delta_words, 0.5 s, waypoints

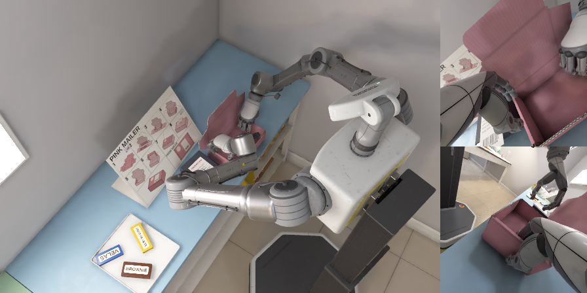R 142 1721 1160, -4 100 -6, -49 -7 -87, 4, tips 16 37 134, 25 59 135, 6 57 135, -12 55 132. L 26 1637 982, -1 100 1, 75 2 -66, 49, tips 13 -18 134, 25 -83 136, 7 -84 135, -12 -84 131. Base. Camera 2527, 1 85 53, 100 -1 0

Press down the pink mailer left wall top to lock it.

R right 0 close 4t500520493i498490496m500495498r500496498 L left 3 down 13 away 2 cw 1 close 1t500500499i500500500 B500500500
